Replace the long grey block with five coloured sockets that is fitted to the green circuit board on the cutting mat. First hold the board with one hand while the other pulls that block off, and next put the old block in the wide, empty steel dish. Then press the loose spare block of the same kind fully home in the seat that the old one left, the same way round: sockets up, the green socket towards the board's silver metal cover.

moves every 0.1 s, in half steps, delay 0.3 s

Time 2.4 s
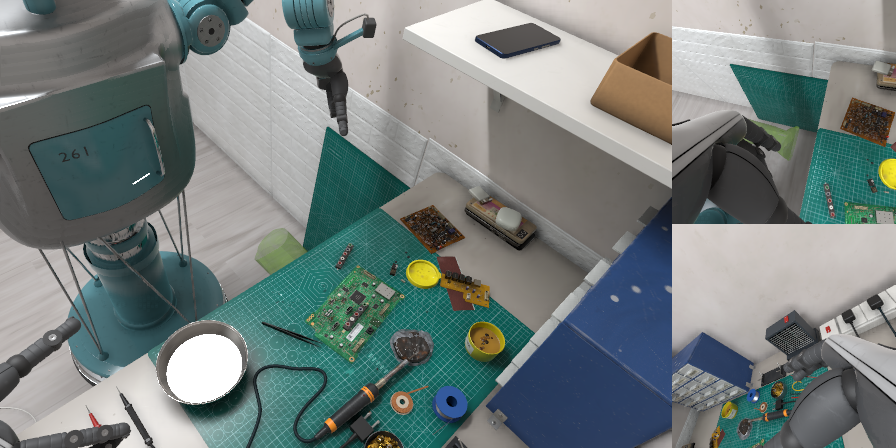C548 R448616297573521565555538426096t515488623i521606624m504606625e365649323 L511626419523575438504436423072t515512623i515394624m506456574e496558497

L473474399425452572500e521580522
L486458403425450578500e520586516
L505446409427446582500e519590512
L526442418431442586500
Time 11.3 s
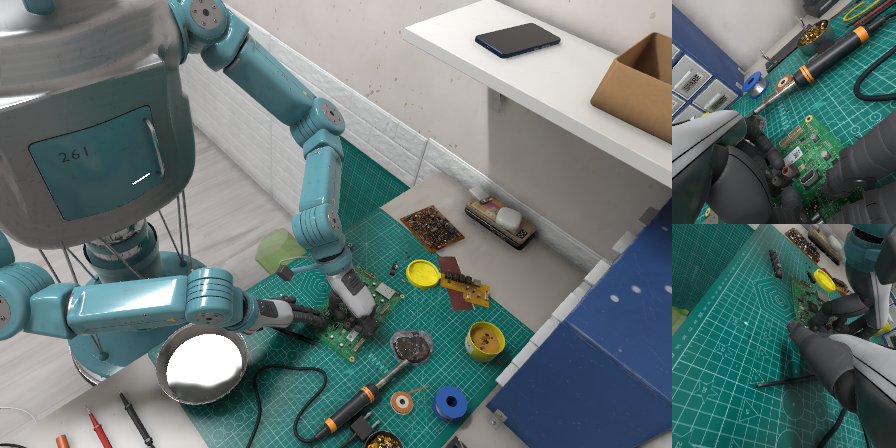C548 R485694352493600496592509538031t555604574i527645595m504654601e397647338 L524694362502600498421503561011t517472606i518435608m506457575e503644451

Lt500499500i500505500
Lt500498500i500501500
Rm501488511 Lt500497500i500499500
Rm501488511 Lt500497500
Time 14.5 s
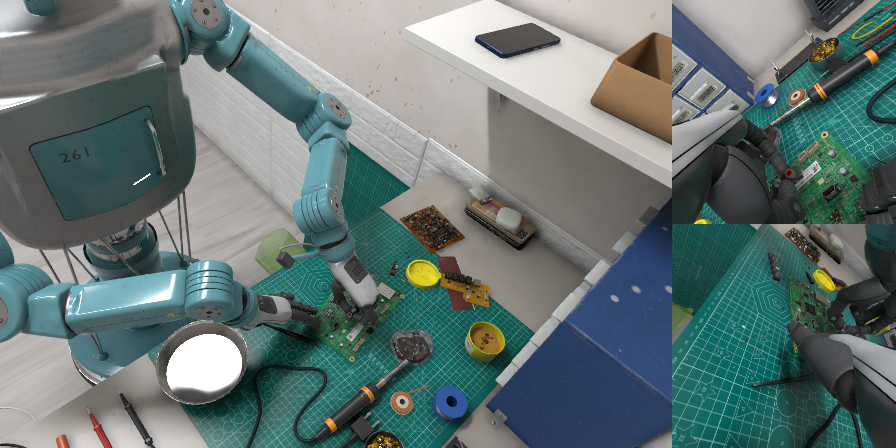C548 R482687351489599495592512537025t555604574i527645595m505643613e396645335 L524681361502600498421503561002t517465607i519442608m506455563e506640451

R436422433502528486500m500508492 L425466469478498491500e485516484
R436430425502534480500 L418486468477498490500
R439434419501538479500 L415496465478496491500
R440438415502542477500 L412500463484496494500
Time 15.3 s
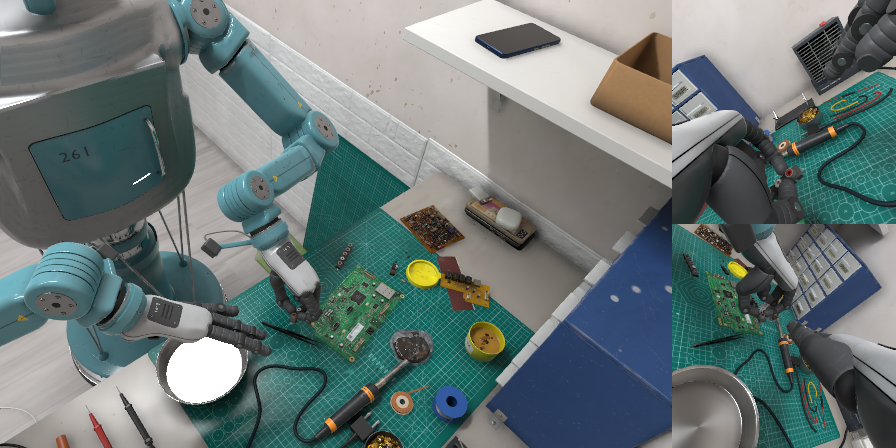C548 R459657323511599496599488495030t555604574i527645595m505653602e366645319 L494669348511596475420523555002t517465607i519442608m506455563e497648440

R471468454499522486500 L419500458519496509500e445496412
R483482474500514492500 L422504461523498510500
R493494490 L428512463523498510500
R499500499 L441522470519498509500
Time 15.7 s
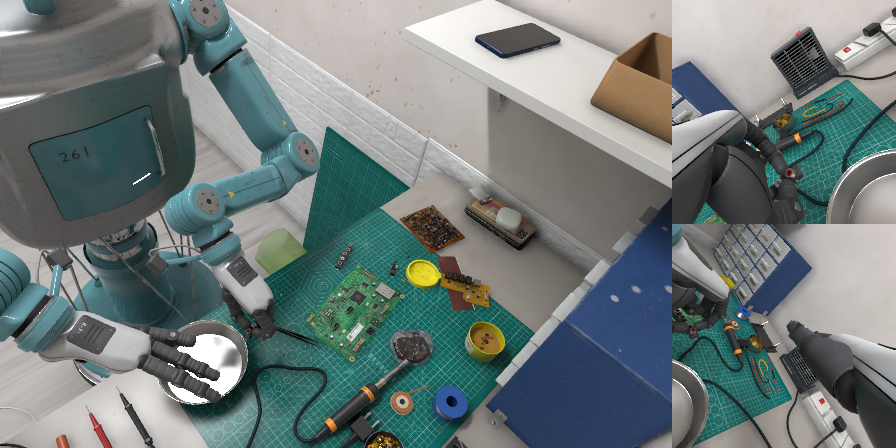C548 R450647310524597493593475473030t555604574i527645595m505653602e355645318 L477669340507598483417516554002t517465607i519442608m506455563e487649422

L452532475514500508500e464490462
R500500500 L468536484512500505500e486488477
L486534492e498492490
L494524497
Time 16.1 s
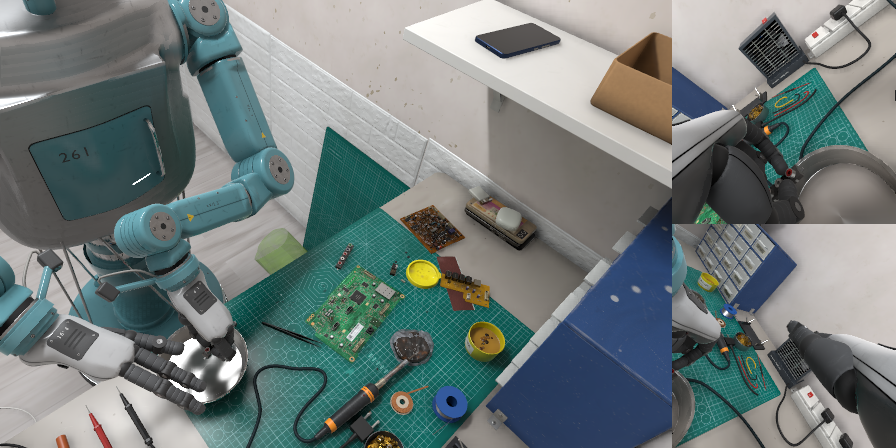C548 R449647309525597492592474471030t555604574i527645595m505653602e354645318 L463674334501600498416502555002t517465607i519442608m506455563e476647410

hold
L500502500
hold
hold
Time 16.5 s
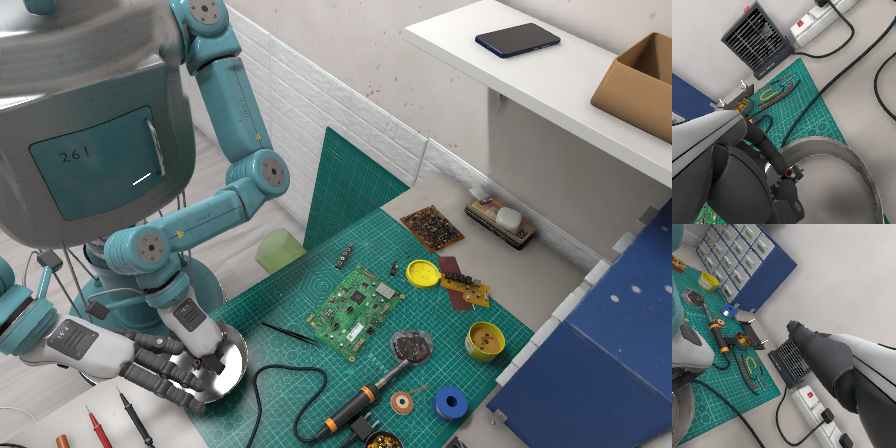C548 R449646309525597492592474471030t555604574i527645595m505653602e354645318 L461679333500600500416500555002t517465607i519442608m506455563e476646409

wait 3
L497500500
hold
hold
L500504500
L499522499t504487492
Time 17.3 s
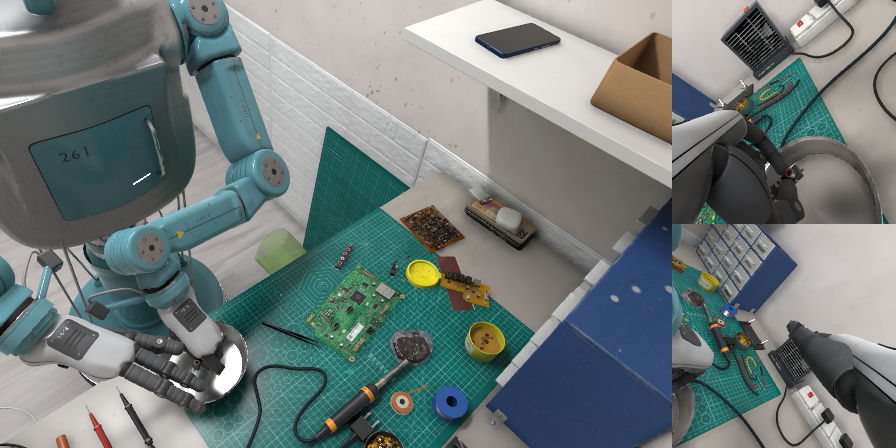C548 R449647309525597492592474471030t555604574i527645595m505653602e354645318 L461679333500600500416500555002t517465607i519442608m506455563e476646409

L494544497
L494550497
L497542497e500502503
L499534499e508494500
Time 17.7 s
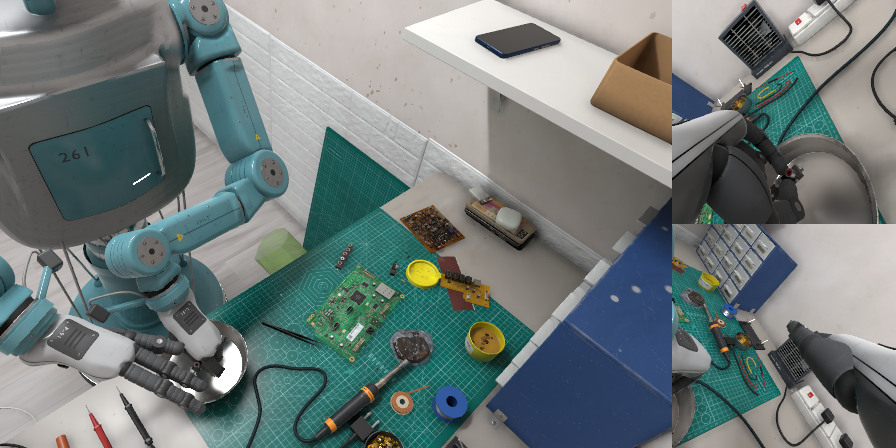C548 R449647309525597492592474471030t555604574i527645595m505653602e354645318 L460683333500600500416500555002t518465607i519442608m506455563e474648410

L500526500e508494500
L500514500
hold
hold
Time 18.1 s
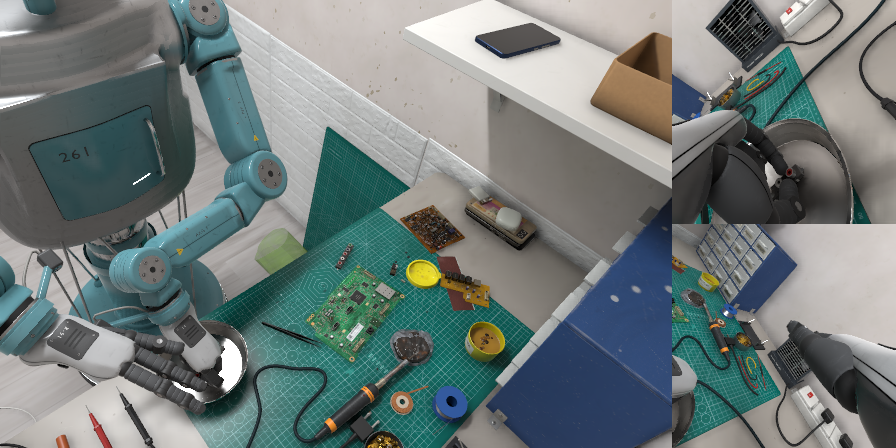C548 R449646309525597492592474471030t555604574i527645595m505653602e354645318 L460691332500600500416500554002t518465606i519442608m506455563e475647410

Lt502490495i501510495
Lt500497499i500503499
Lt500501500i500499500
hold
Lt500502500i500497500
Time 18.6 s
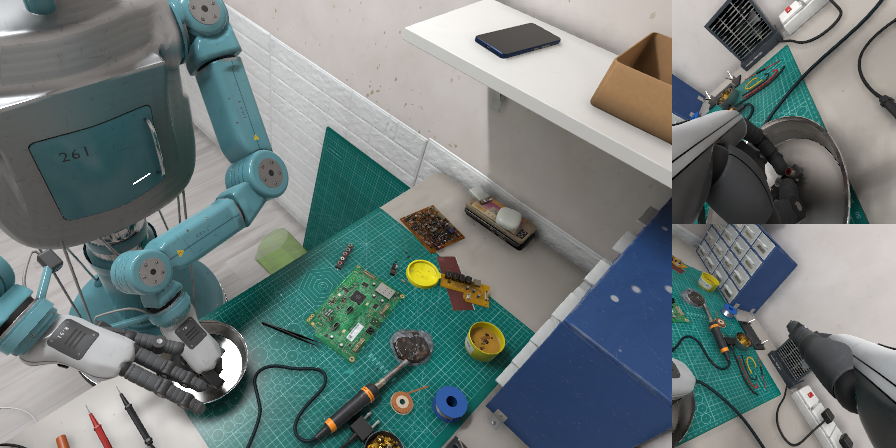C548 R449647309525597492592474471030t555604574i527645595m505653602e354645318 L460691332500600500416500555002t518465606i518442608m506455563e475647410

Lt500504501i500497500
Lt500507500i500493500m500501502
Lt500506501i499494500m500501505
Lt500503500m500500506
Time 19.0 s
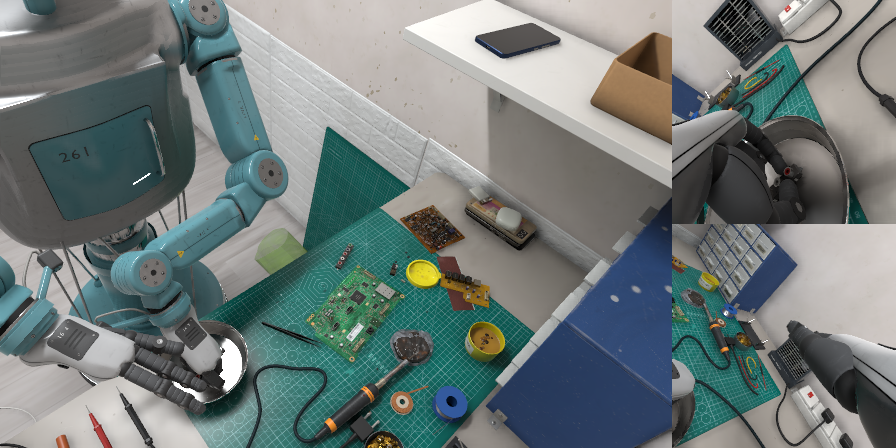C548 R449647309525597492592474471030t555604574i527645595m505653602e354645318 L460691332500600500416500555004t518466606i518440608m506455563e475647410

Lm500500506
L500496500m500500506
L500476500m500501505
L500452500
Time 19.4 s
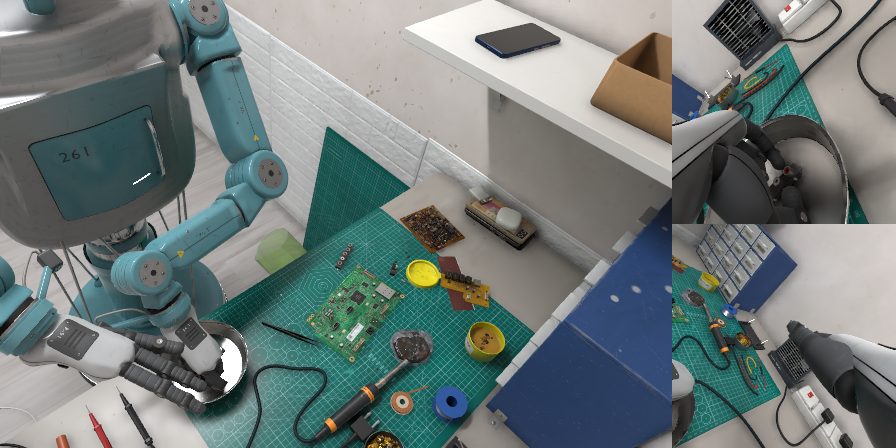C548 R449646309525597492592474471030t555604574i527645595m505653602e354645318 L460691332500600500416500555013t518472607i518433608m506455568e475647410

L506426505
L513410515496500499500
L534412542490498496500e550484522
L555428570484496491500e569494552
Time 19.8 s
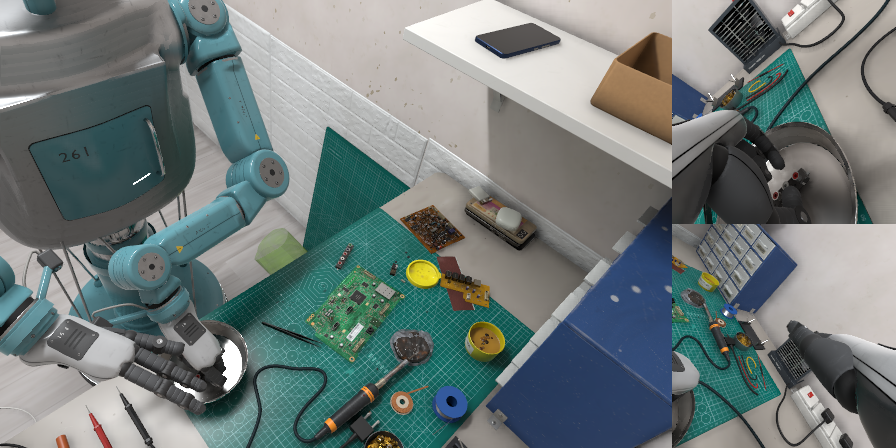C548 R449647309525597492592474471030t555604574i527645595m505653602e354645318 L460685332500600500416500555013t518472606i517433608m506456574e477645409

L573456592478494488500e577506587
L581484601477494487500e576514616
L585500605480494490500e569508632
L585504605484494491500e560496639
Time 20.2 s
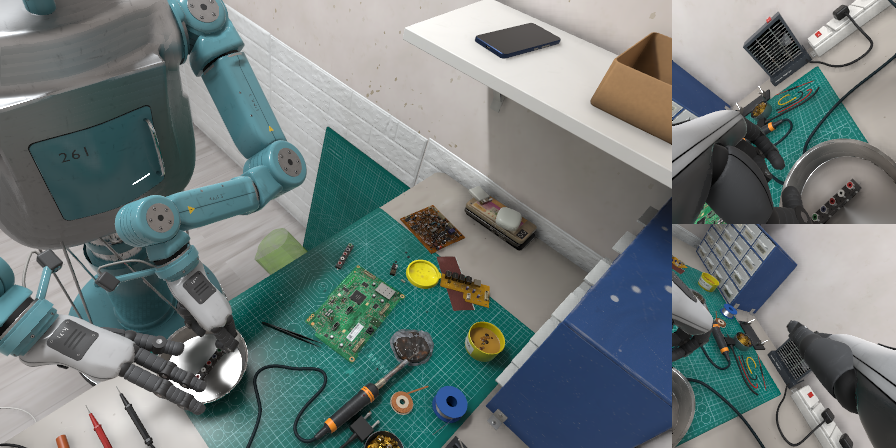C548 R449647309525597492592474471030t555604574i527645595m505653602e354645318 L469668342504599490416509553013t518472606i517433608m506456574e490644419

L586502604490492493500e553480641
L586502604496494499500e545462640
L586502601504494504500e540448634
L588502600513494507500e531432623
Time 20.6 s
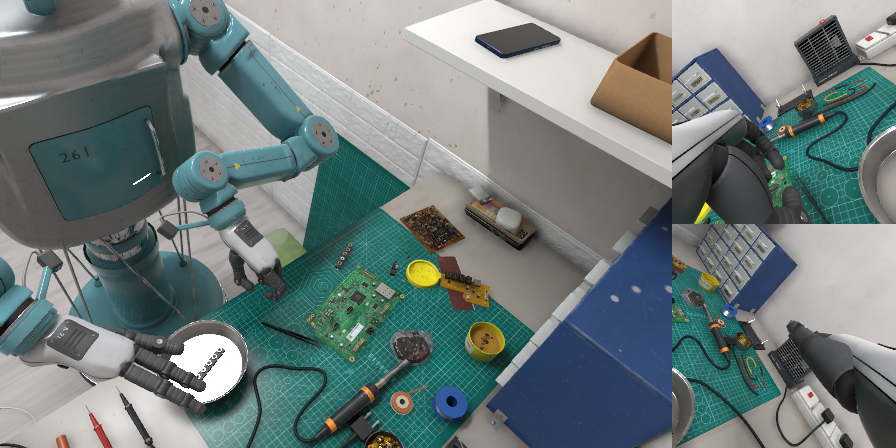C548 R449646309525597492592474471030t555604574i527645595m505653602e354645318 L487667364512596476415522547013t518472606i517433608m506456574e503643448

L589500598519494509500e523418614
L588502597522494512500e514412603
L580512590522494515500
L573526580520494513500
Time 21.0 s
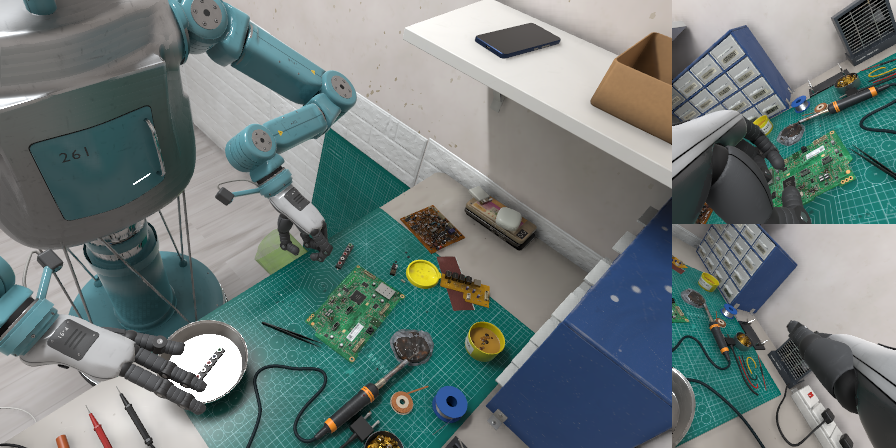C548 R449646309525597492592474471030t555604574i527645595m505653602e354645318 L505667385511598481412518544013t518472606i517433608m506456574e510629475

L555548561516496509500
L539564541512498505500
L521566522
L507554510
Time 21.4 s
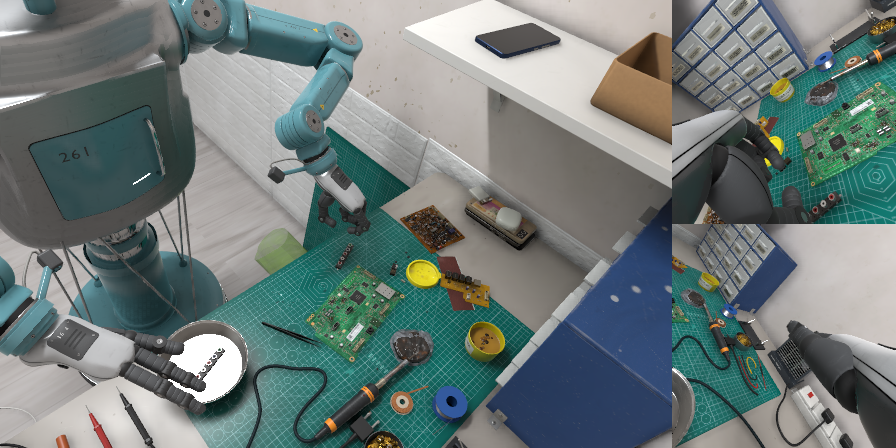C548 R449647309525597492592474471030t555604574i527645595m505653602e354645318 L521671404502600496409503542013t518472606i517433608m506456574e509616490

L500530503500500500500
L500512500
L500502500
hold
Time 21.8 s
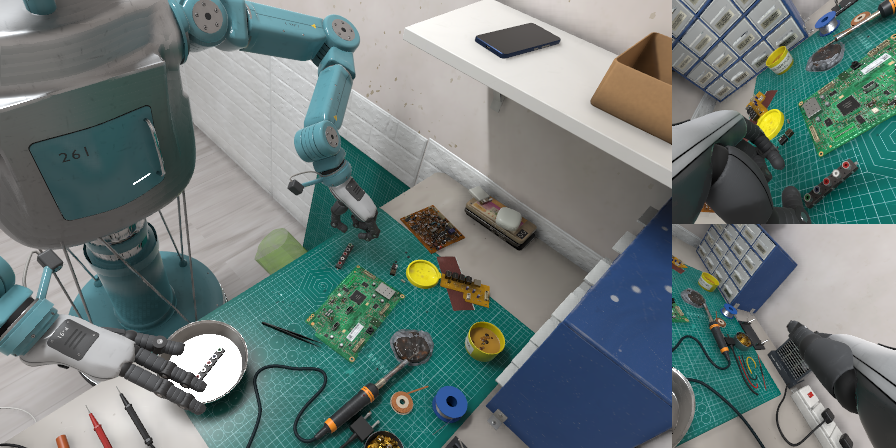C548 R449647309525597492592474471030t555604574i527645595m505653602e354645318 L524683408500600500409500542013t518472606i517433608m506456574e508618491

hold
L500518500
L499536501
L497544500
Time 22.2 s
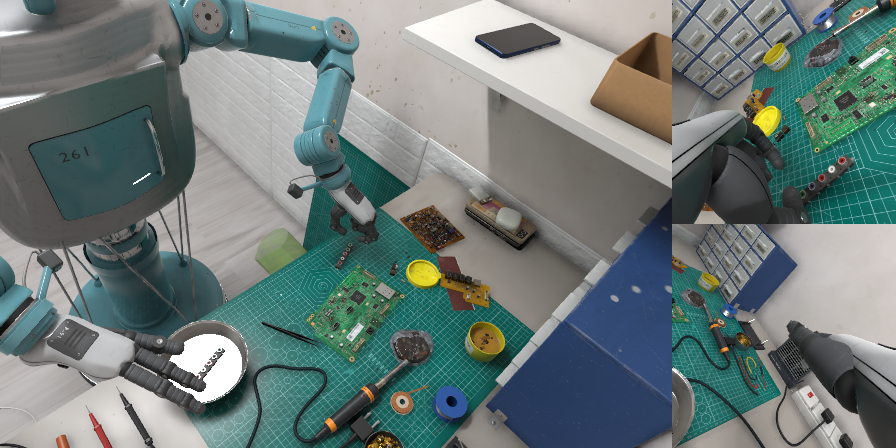C548 R449646309525597492592474471030t555604574i527645595m505653602e354645318 L524684408500600500409500542013t518472606i517433608m506456574e508619491

L500540500
L499534499
L499524501
L500512500
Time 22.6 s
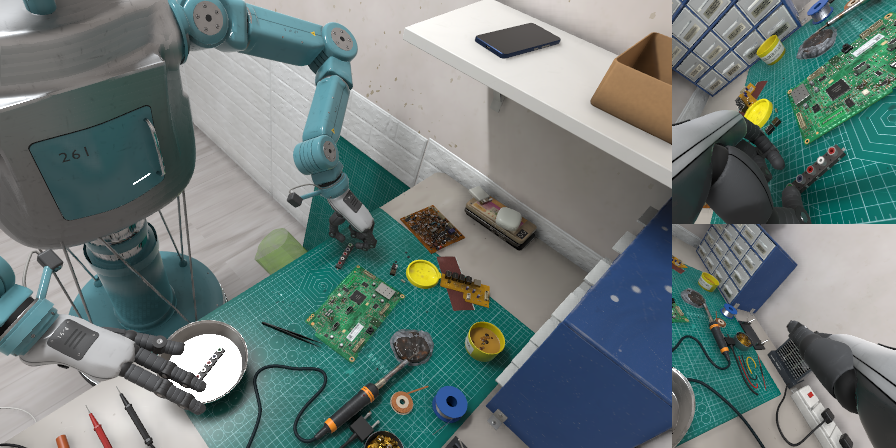C548 R449647309525597492592474471030t555604574i527645595m505653602e354645318 L524692408500600500409500542013t518472606i517433608m506456574e507622490

L500504500
hold
hold
Lt500495500i501505500
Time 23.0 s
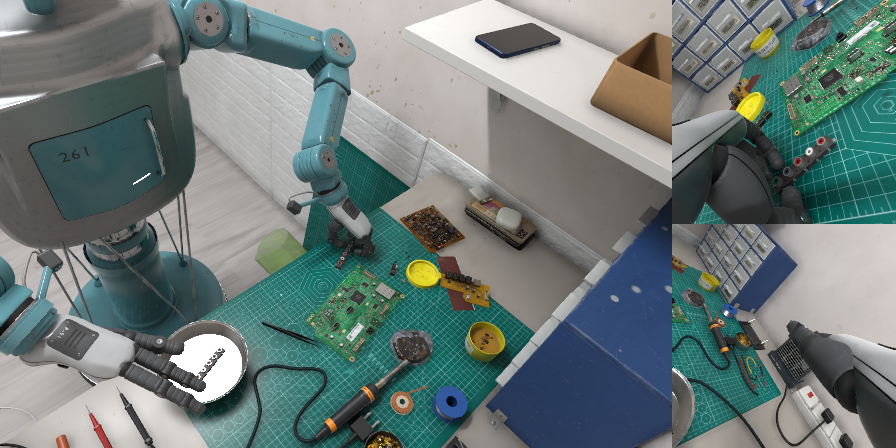C548 R449647309525597492592474471030t555604574i527645595m505653602e354645318 L524695408500600500409500542013t518472606i517433608m506456574e507624489

hold
Li500505500
Li500505500
Lt500499500i500505500
Lt500498500i501505500
Lt500497500i501505500
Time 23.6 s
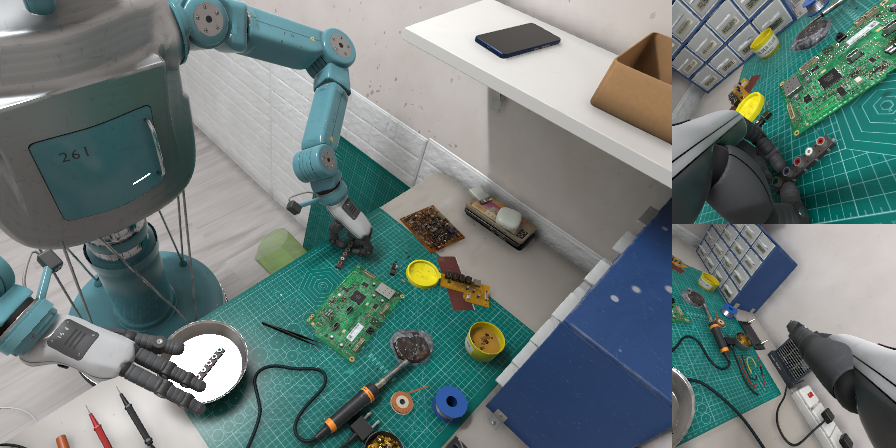C548 R449647309525597492592474471030t555604574i527645595m505653602e354645318 L524695408500600500409500542005t518468607i518438608m506456574e507624489

Lt500500499i500502499
Lt500498498i500503497m500500499
Lt501495497i501506496m500500497
Lt501494497
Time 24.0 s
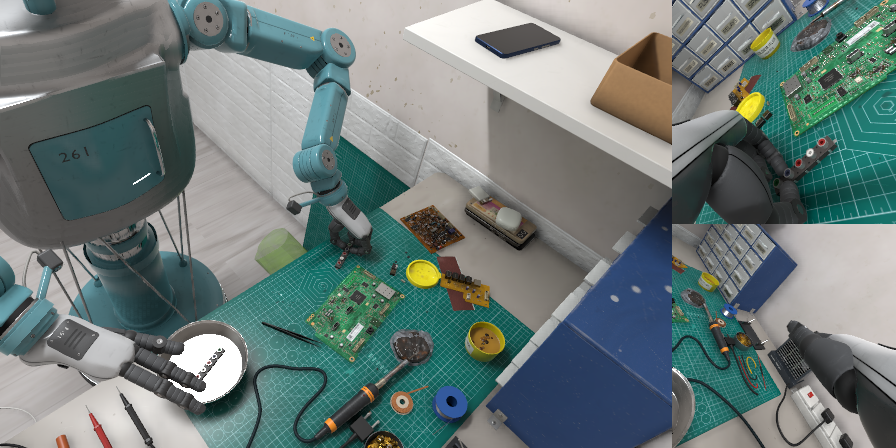C548 R449647309525597492592474471030t555604574i527645595m505653602e354645318 L524695408500600500409500542002t518466607i519443609m506456574e507624489

Lt500493497i501507497m500500497
Lt500493497m500500497
Lm500500497
Lm500500497
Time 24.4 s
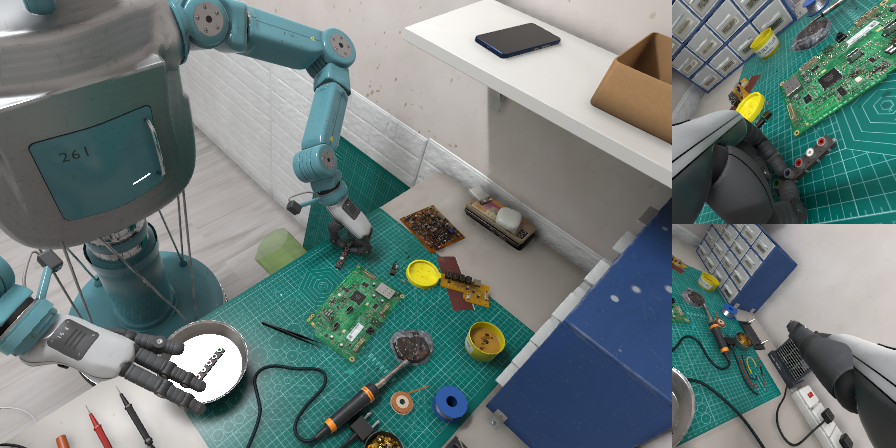C548 R449647309525597492592474471030t555604574i527645595m505653602e354645318 L524695408500600500409500542002t518466606i518443608m507456571e507624489

L500496500
L500478500m500500497
L500454497500502500500
L504426487497504497500i502508496m500500497
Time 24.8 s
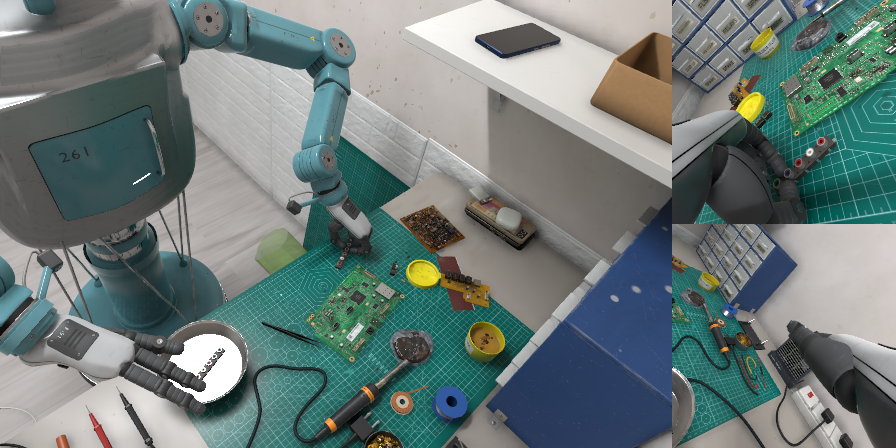C548 R449647309525597492592474471030t555604574i527645595m505653602e354645318 L524695408500600500409500542002t518466606i518443608m507456567e507624489

L506412470494506492500e513474495
L509430437489512485500e513502471
L512460405486518479500m500499499e512534446
L516486385494522489500
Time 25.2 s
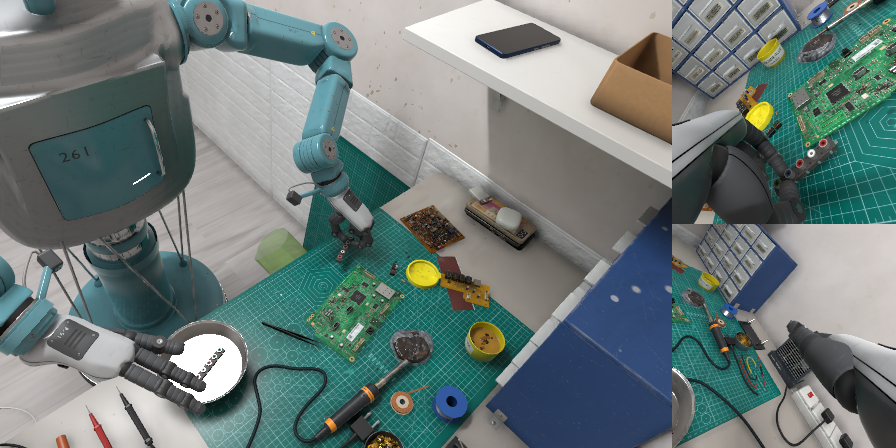C548 R449646309525597492592474471030t555604574i527645595m505653602e354645318 L525683406502600498410502544002t518466606i519443608m507456564e508619490

L519500382503522503500
L518518392510520512500
L516536412513518515500
L510552444510512512500
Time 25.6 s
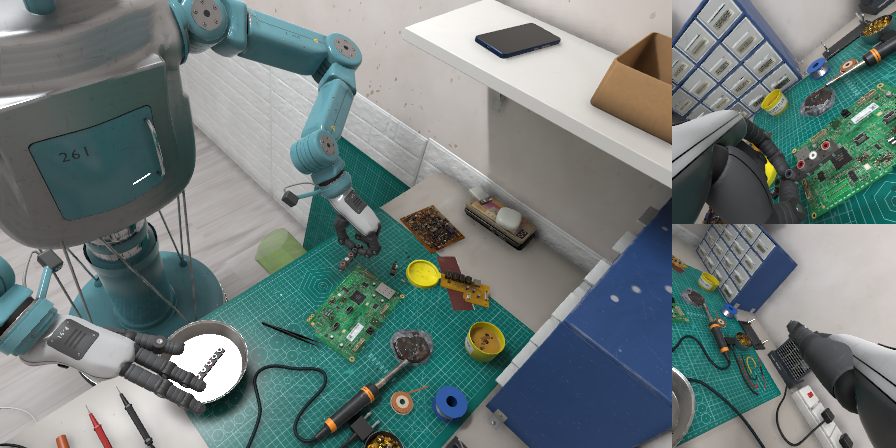C548 R449647309525597492592474471030t555604574i527645595m505653602e354645318 L528676386510599492417512555002t518466606i520443609m507455563e511627474

L505560474505506507500
L501554493
L500538500500500500500
L500520500
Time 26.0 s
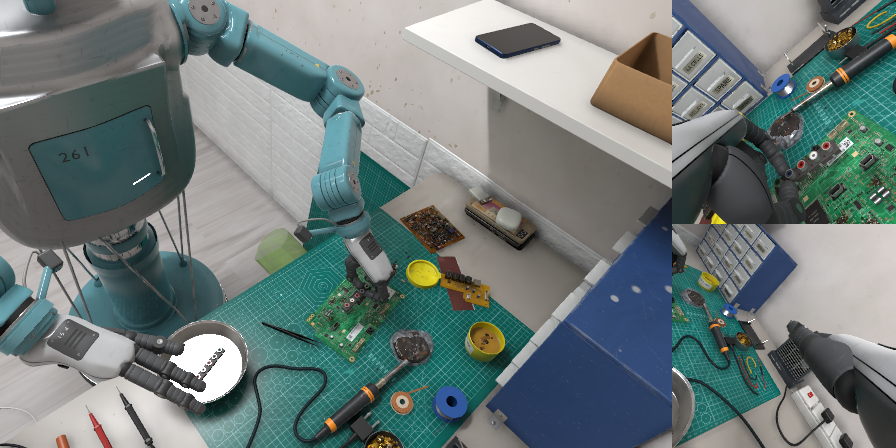C548 R449647308525597492592474471030t555604574i527645595m505653602e354645318 L530684371500600500423500564002t518466606i520443609m507455563e510633460

hold
hold
hold
L501508501500494500500
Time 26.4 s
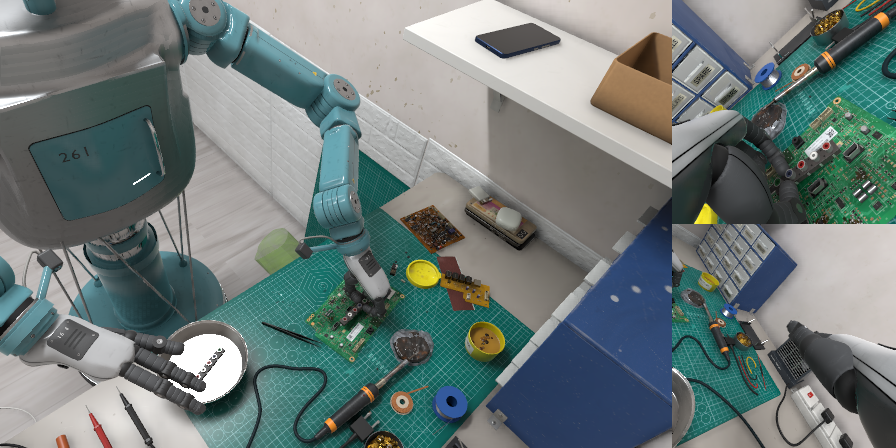C548 R449647309525597492592474471030t555604574i527645595m505653602e354645318 L530691370499600500423499564002t518466606i520443609m507455563e509635459

L503514500500492500500
L501516499500494500500e500502494
L500512500
L500510500
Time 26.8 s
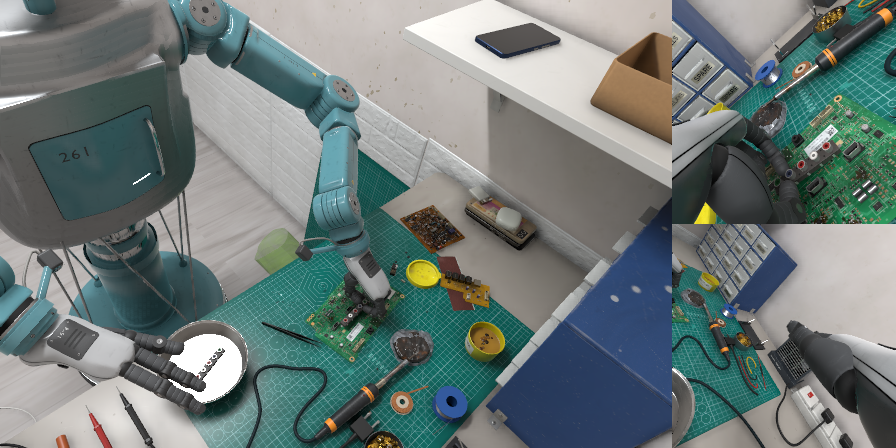C548 R449647309525597492592474471030t555604574i527645595m505653602e354645318 L531692370499600500421499562002t518466606i520443609m507455563e509636459

L500508500t502493497
L500508500
hold
hold
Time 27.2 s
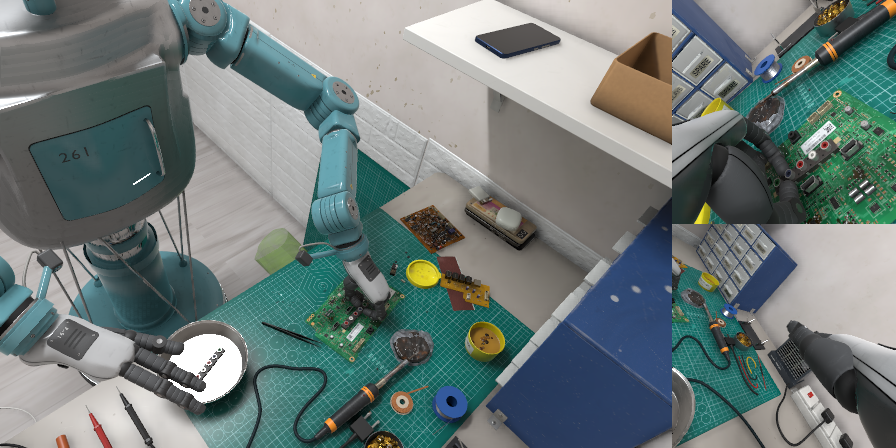C548 R449646309525597492592474471030t555604574i527645595m505653602e354645318 L531694370500600500421500561002t518466606i520443609m507455563e509636458

L499502501
L499498501
L497496500
L497492500
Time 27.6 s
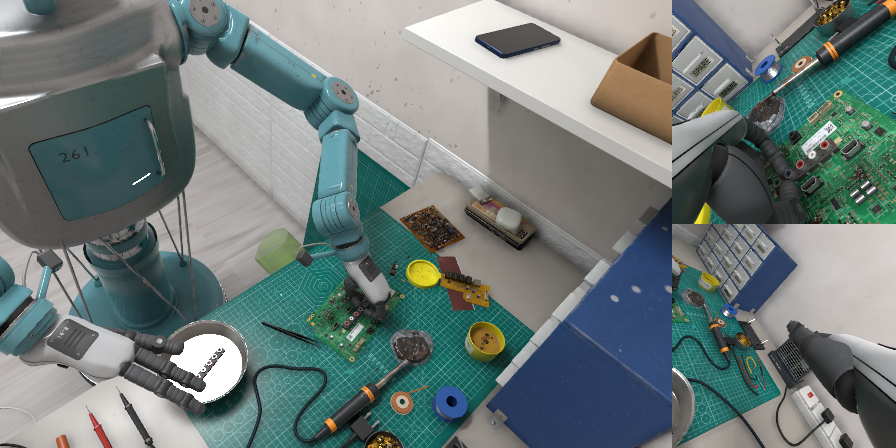C548 R449647309525597492592474471030t555604574i527645595m505653602e354645318 L531694370500600500421500561002t518466606i520443608m507455563e509635458

L500492500
hold
hold
hold
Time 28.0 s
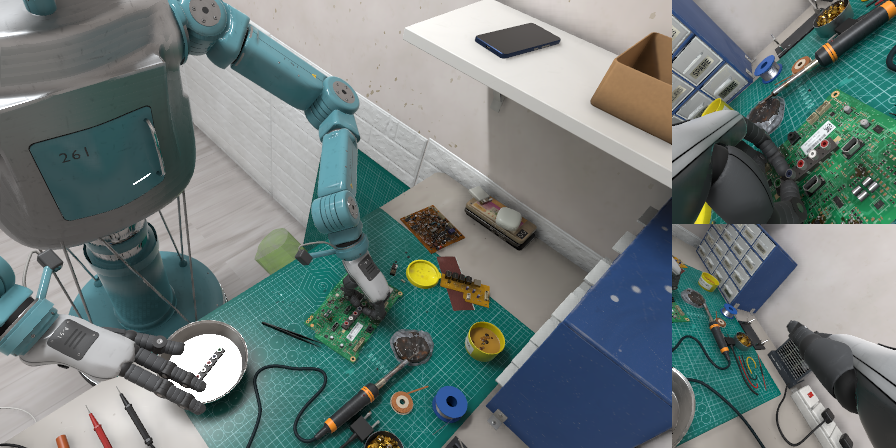C548 R449647309525597492592474471030t555604574i527645595m505653602e354645318 L531693370499600500421500561002t519466607i520444609m507455563e509635458

L500496500
L500492500
L500488500
L500490500
L500494500
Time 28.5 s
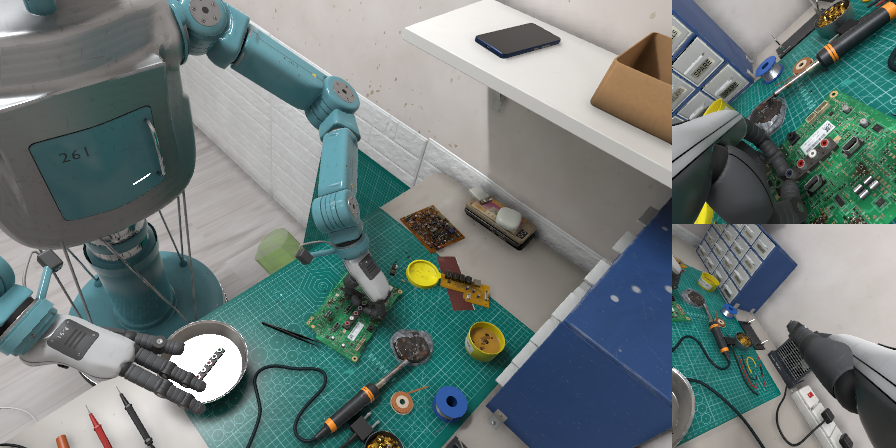C548 R449647309525597492592474471030t555604574i527645595m505653602e354645318 L531692370499600500421500561002t519466607i520444609m507455563e509635458

hold
L500498500
hold
hold
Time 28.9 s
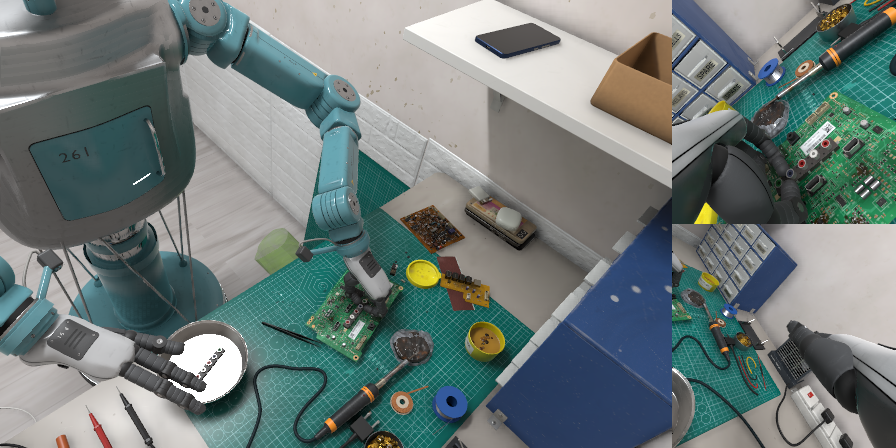C548 R449647309525597492592474471030t555604574i527645595m505653602e354645318 L531691370500600500421500561002t519466607i520444609m507455563e510634459

L501506499500496500500
L500514497500492500500
L500516497
L500512500
L500508500
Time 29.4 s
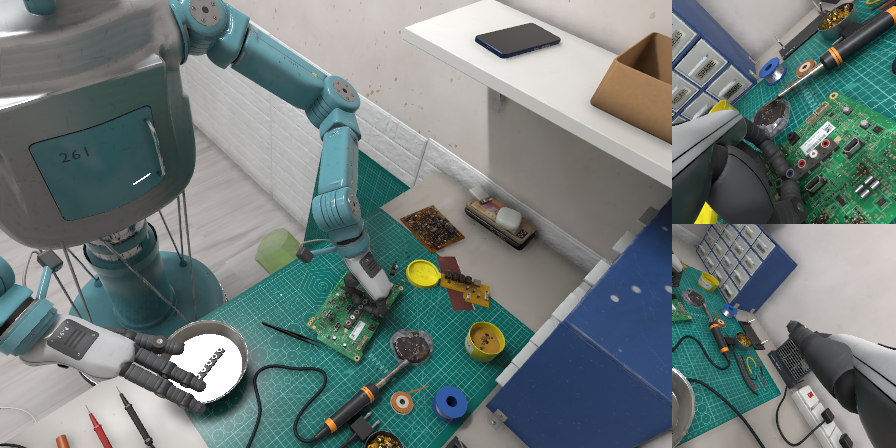C548 R449647309525597492592474471030t555604574i527645595m505653602e354645318 L531692370499600500419500559002t519466607i520444609m507455563e509635458

L500508500
hold
hold
hold
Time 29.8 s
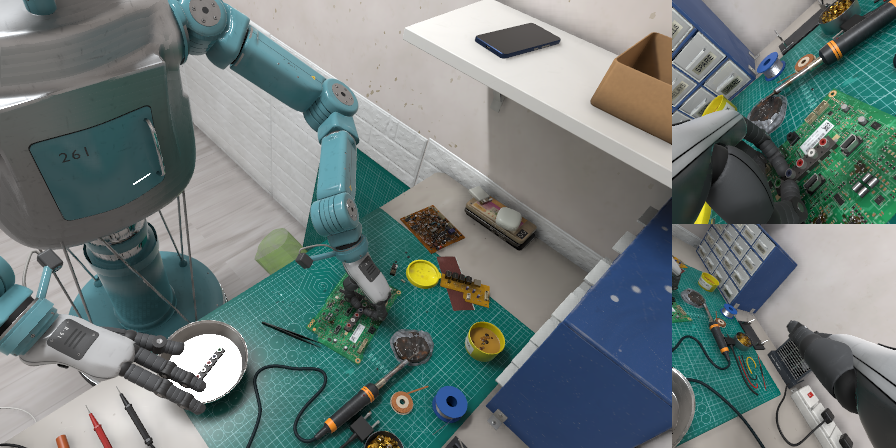C548 R449646309525597492592474471030t555604574i527645595m505653602e354645318 L531694370500600500419500558002t519466607i520444609m507455563e509636457

L500502500
L500498500
L500494500
L500492500
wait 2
